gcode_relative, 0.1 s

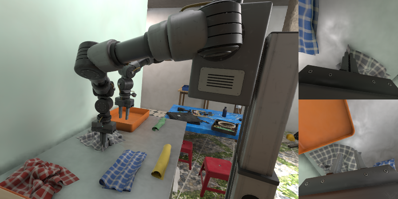R 564 -118 118, 0 0 -100, -100 -4 0, 36. L 534 97 38, 0 -1 -100, 97 23 0, 2. Base. Camera 34 686 452, 40 -89 -21, -90 -43 8

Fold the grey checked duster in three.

T1 G91 G1 X-4.3 Y7.4 Z-3.9 A0.0 B-0.8 C-1.9 S28.6
T2 G91 G1 X0.0 Y0.0 Z0.0 A0.0 B0.0 C0.0 S0.0
